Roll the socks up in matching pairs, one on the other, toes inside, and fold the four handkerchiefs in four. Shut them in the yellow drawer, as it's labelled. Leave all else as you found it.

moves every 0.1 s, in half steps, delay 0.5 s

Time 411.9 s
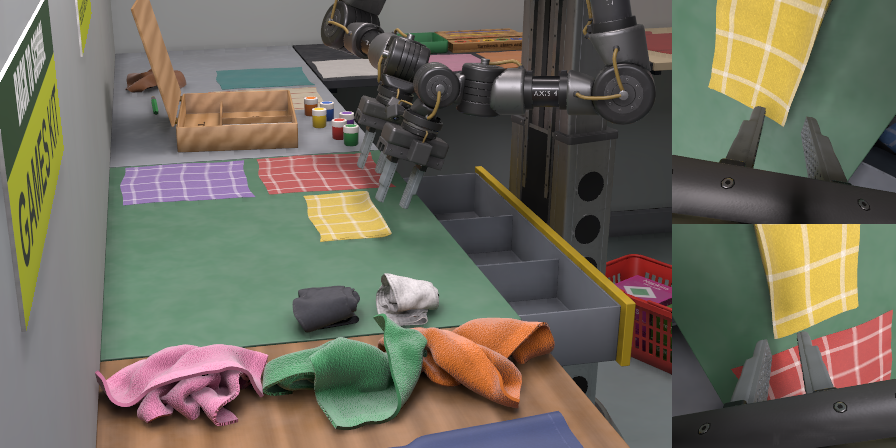C520 R517643726468595495407468484027e511588802 L525643676466594491589535528037e619592664

R481496529500500494500 L489496513506474496503
R481498529500500494500 L489496513506474496500
R480498531502500494500 L489496513506474496500
R480498531501500496500 L486496514506474496500
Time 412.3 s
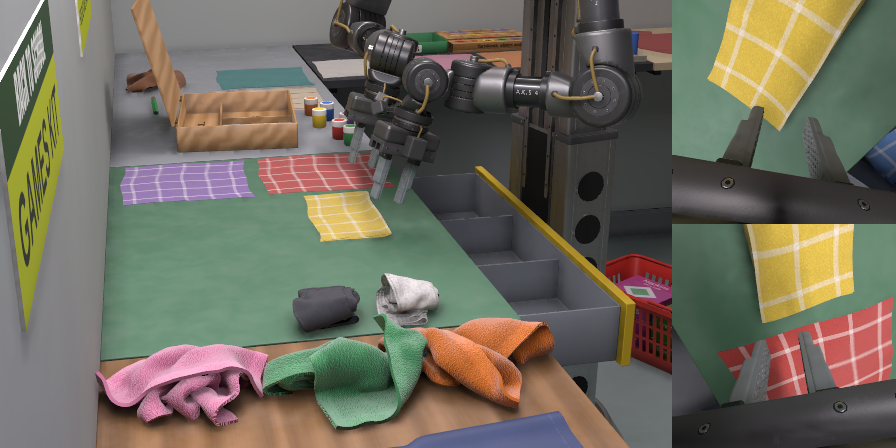C520 R513642732474596496405473483030e516589810 L523642678471595489583530546040e609592656

R480498531501500496500 L488498515506474496504
R479498531502500494500 L488498515506472496500
R479498531500502494500 L488496515506472496500
R480498531500500494500 L486496514506472496500
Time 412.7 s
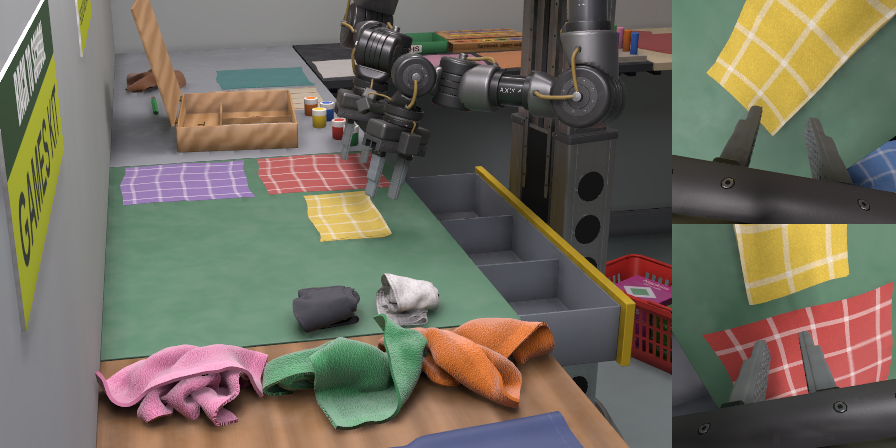C520 R510641737478597496404477483030e520590815 L521641680475596488575527560043e603592654

R480498531502500494503 L487498512506472496503
R480498531501500496500 L488498515508472496500e469502516
R479498531501500496500 L488498515508472496500e469500516
R479498531501500496500 L486496514506472496500e472502518
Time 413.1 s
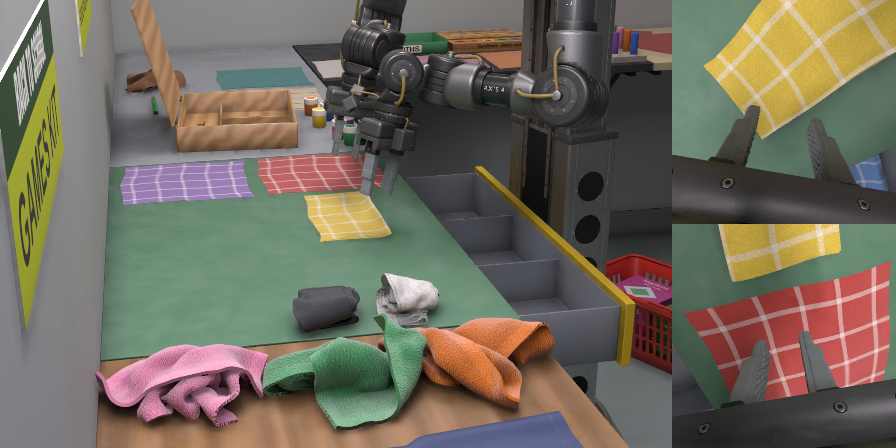C520 R506641744481598497403481483030e526591820 L519641683480597488563522574047e596592655

R486498522501500496500 L490498511504478495500e489504519
R492500512 Le504506518
L499500502e517506517
Le520506516
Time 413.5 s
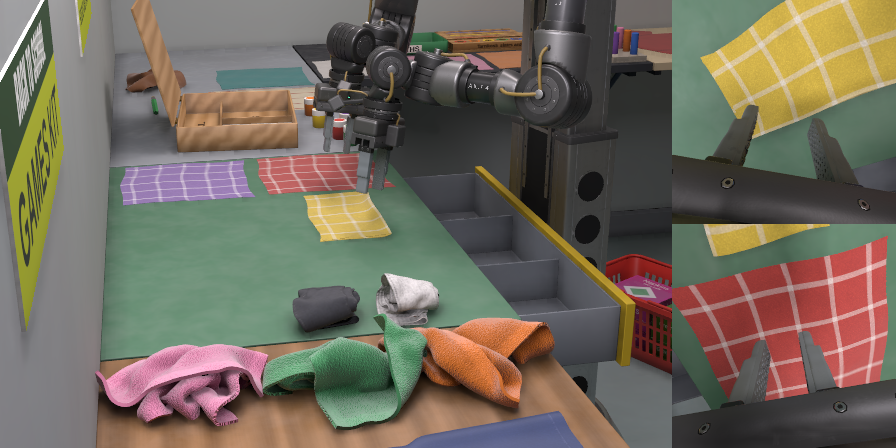C520 R501640751486599497403486483033e535592823 L516640686486598489545516588050e588592658

R499500502 L501500503502498501503
R493498513501500498500 L495498507503488499500e503504520
R486498521501500496500 L490498509505480498500
R490500516 L493498508
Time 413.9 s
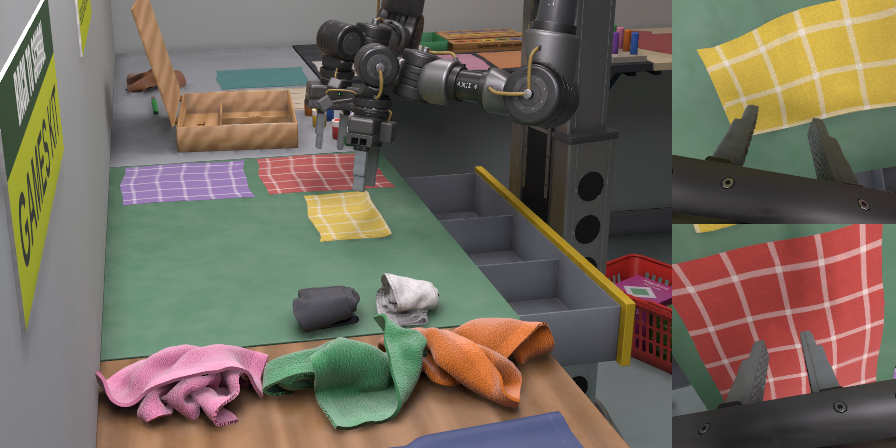C520 R498640755488599498402488483033e538593823 L514640688490599490534513593050e586593661

R495500507 Le502502511
L500500500500498500500
R495498507501500498500 L497500503503490499503e499502515
R488500515 L493500508503484497500
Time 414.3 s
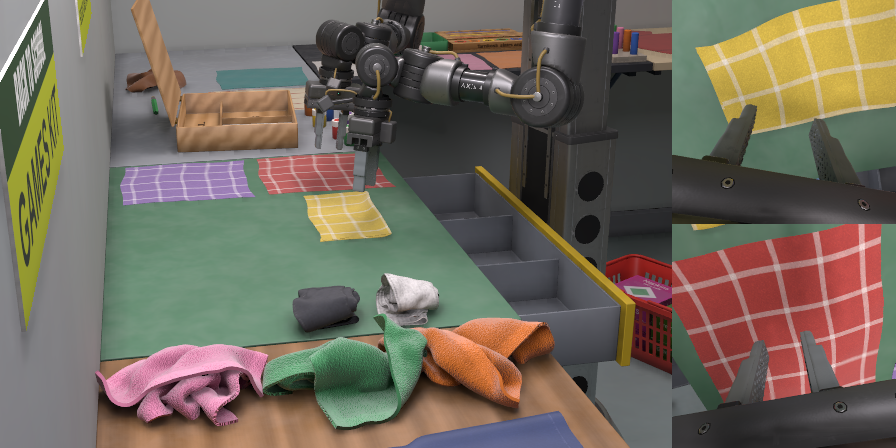C520 R498640756489599498402488483033e538593823 L514640689490599491531512594053e589594664

R490500516499502497500 L493500508503486497500e493502519
Le503502516
L499498502500498500500
R496498505503500499500 L499498504500494500500e502500513
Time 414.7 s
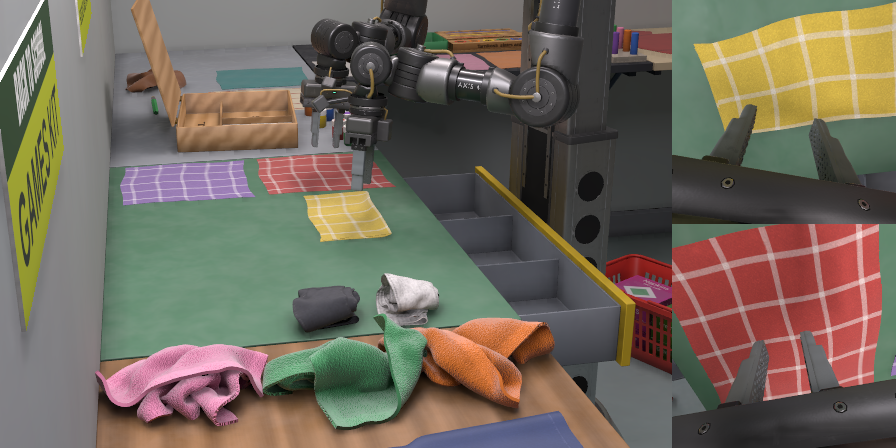C520 R496640758490599499402490483033e539593823 L513639690492599492525510596053e589594667

R488500515501500498503 L494498506503484497504e493500519
R482500526501500496500 L489500513506474496500e483500524
R480500531502500494500 L483498519508466494503e473498522
R482498527 L483498519508466494500e473498522
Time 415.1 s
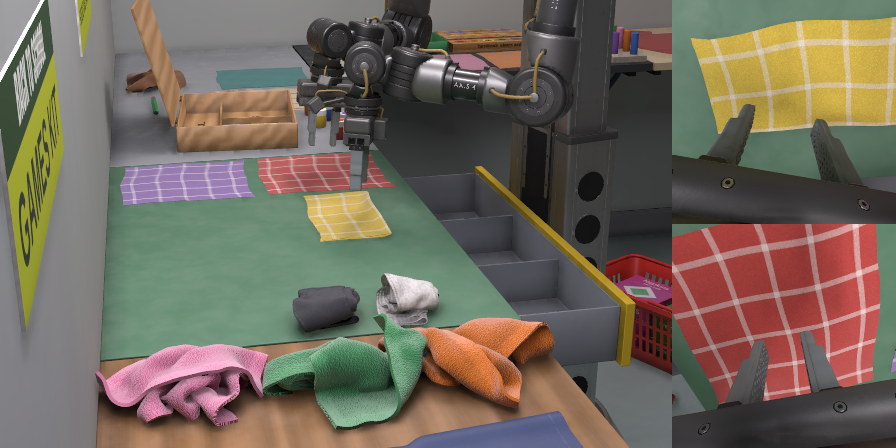C520 R495640760492600498402491483033e541593822 L512640691494600493517508598056e588595671

R490500518501500498500 L486498516506470496503e478498520
R495500509501500498500 L492498512503478497500e486498514
L495498507503486499500e490498509
L497500503503492499500e494498504
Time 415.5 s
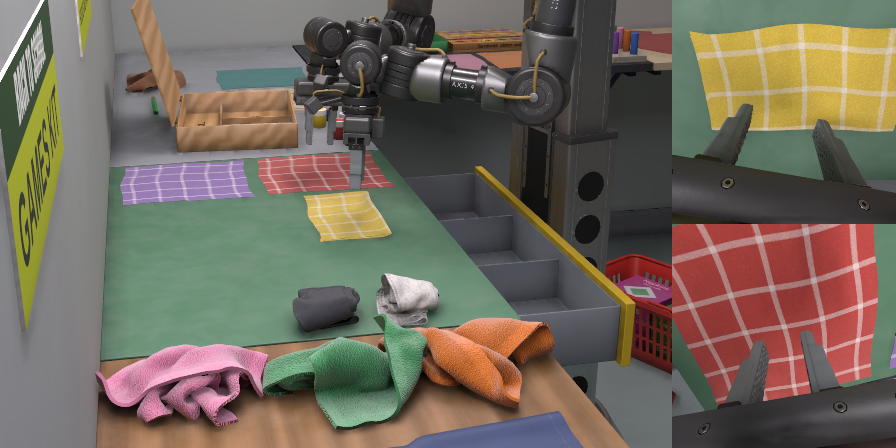C520 R492640764493600499402493483036e543593822 L510639693497600495504505600063e585594675

L497500501
hold
hold
L500506500
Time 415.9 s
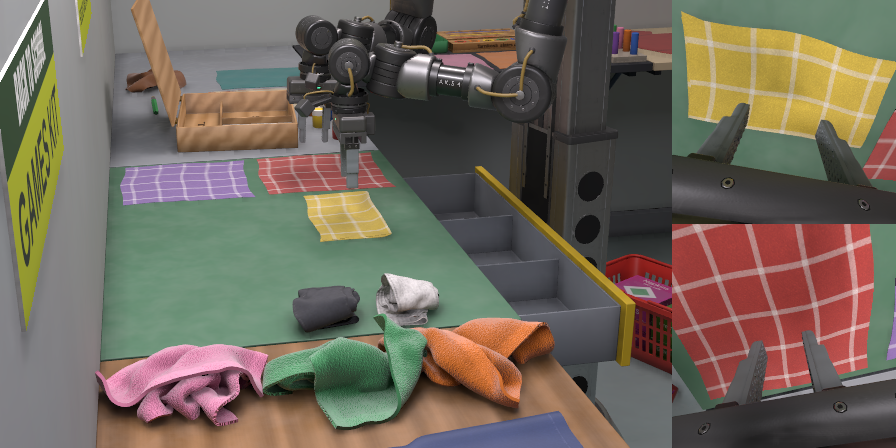C520 R490640767495600500402495483036e543593821 L508639696500600499486501599066e582594678

L498514499
L498526499
L497534497
L497540497499500502500
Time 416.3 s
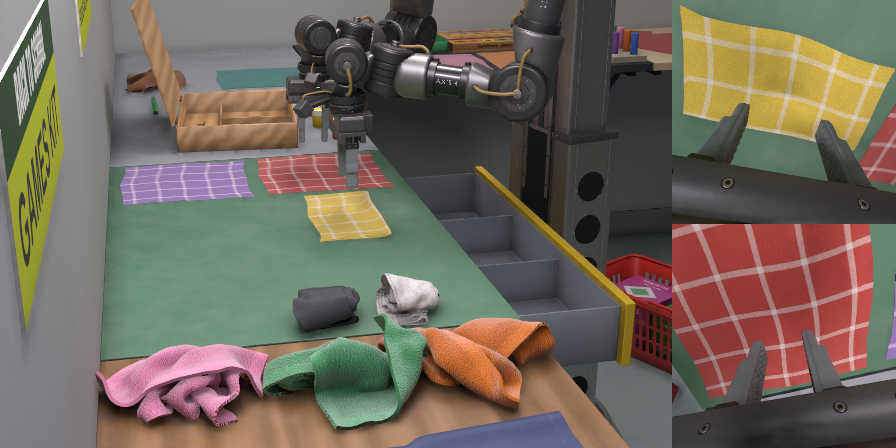C520 R490640767496600500402496483036e543593821 L507639696501600500483500598066e581594679

L497542497
L498538499
L498530499
L498522499
